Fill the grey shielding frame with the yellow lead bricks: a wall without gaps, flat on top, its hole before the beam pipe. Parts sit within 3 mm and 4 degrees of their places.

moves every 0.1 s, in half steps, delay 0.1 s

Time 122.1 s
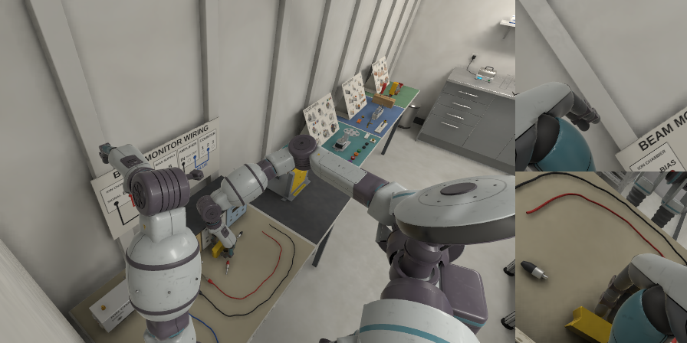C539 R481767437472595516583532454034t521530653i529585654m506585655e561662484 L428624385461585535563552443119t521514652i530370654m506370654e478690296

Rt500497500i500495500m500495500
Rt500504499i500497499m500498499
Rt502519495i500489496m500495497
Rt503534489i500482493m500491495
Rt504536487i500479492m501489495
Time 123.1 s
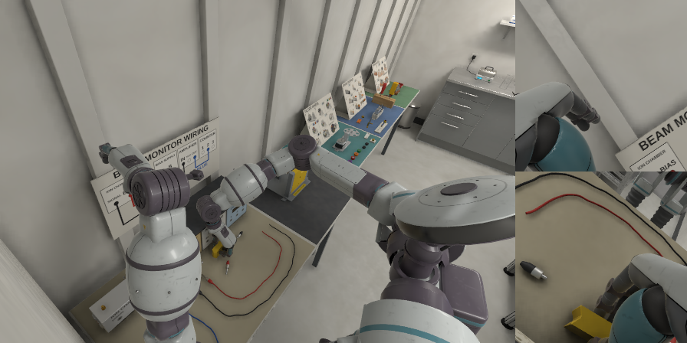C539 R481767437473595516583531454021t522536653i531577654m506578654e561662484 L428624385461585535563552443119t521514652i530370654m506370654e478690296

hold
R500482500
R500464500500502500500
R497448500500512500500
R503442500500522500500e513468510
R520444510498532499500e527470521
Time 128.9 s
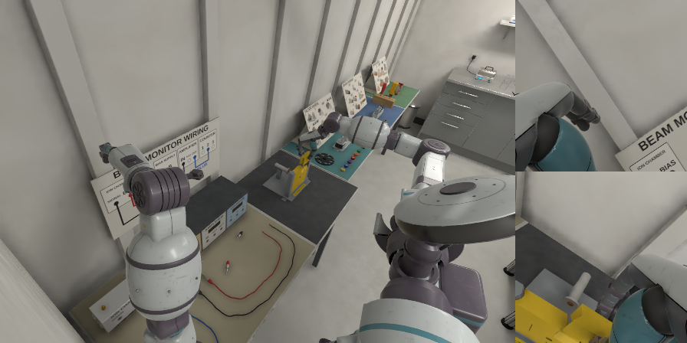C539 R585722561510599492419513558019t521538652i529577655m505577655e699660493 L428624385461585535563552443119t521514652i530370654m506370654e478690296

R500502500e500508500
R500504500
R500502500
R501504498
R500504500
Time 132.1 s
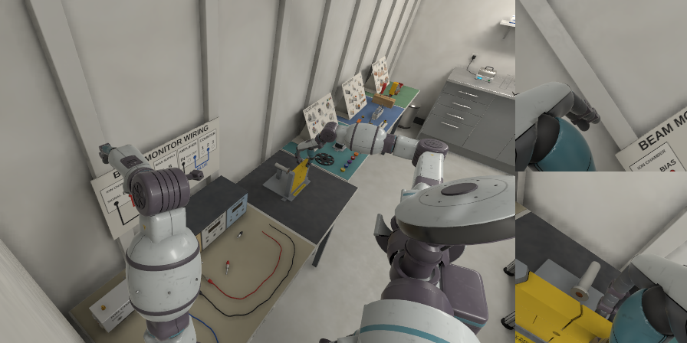C539 R585735560510599492419513557020t521536653i529577655m505577654e698660494 L428624385461585535563552443119t521514652i530370654m506370654e478690296

Rm500501500
R501494498t500500499i500501500m500501500
R501480498t500496500i500505500m500506500
R501462498t500492500i500510499m500511499
R504444498502500501500t500489501i501512500m500513500e514508491
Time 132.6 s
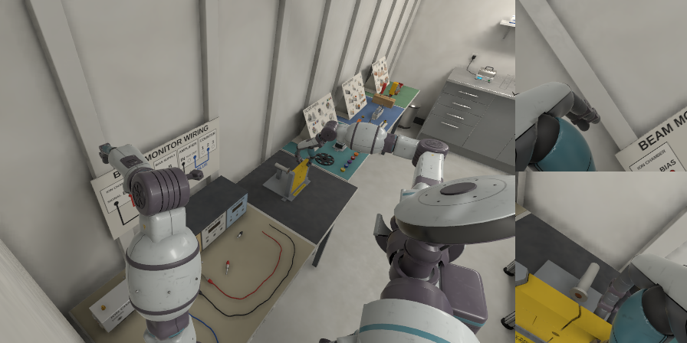C539 R585733560510599492419513557028t521533652i529581655m505582654e698660494 L428624385461585535563552443119t521514652i530370654m506370654e478690296

R511436496502500504500t500489501i501512500m501511500e521512486
R537440491504500505500t500494500i501507500e542514471
R566450485505500506500i500503500e562520454
R580450483507500508500e571530443
R587458481505500506500
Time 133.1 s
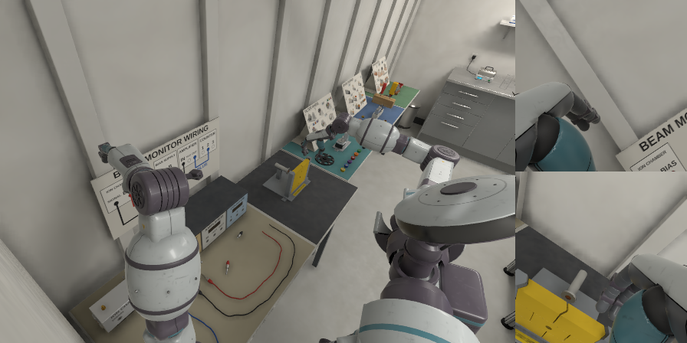C539 R594717558505600496419507558051t521522653i530594655m506595654e708663487 L428624385461585535563553443119t521514652i530370654m506370654e478690296

R582458482505500506500
R575462484504500505500e550524447
R557472488
R536482492500500503500
R517492498
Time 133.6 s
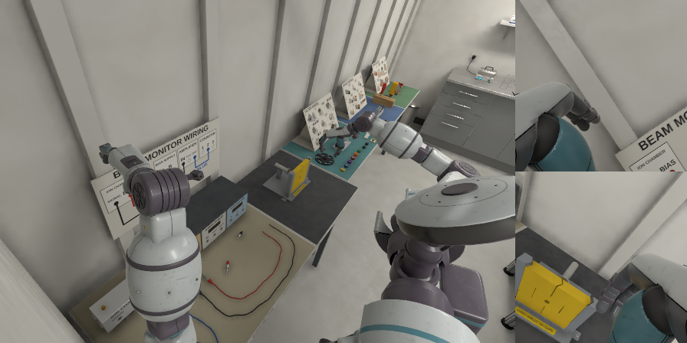C539 R613707554500600500418500558051t521522653i530594655m506595654e723670473 L428624385461585535563552443119t521514652i530370654m506370654e478690296

hold
hold
hold
hold
R500502500
R499502502
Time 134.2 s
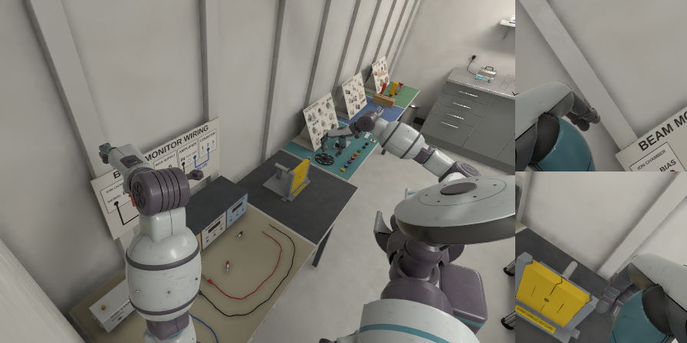C539 R615707554500600500418500558051t521522653i530594655m506595654e725671471 L428624385461585535563552443119t521514652i530370654m506370654e478690296

hold
hold
hold
hold
hold
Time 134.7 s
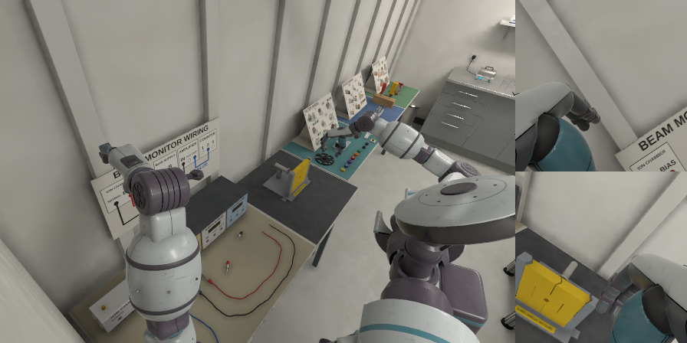C539 R614707554500600500418500558051t521522653i530594655m506595654e725671471 L428624385461585535563552443119t521514652i530370654m506370654e478690296

hold
hold
hold
hold
hold
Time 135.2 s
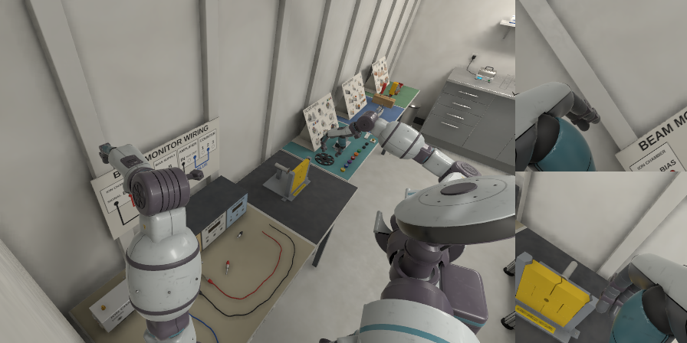C539 R614707554500600500418500558051t521522653i530594655m506595654e725671471 L428624385461585535563552443119t521514652i530370654m506370654e478690296

done
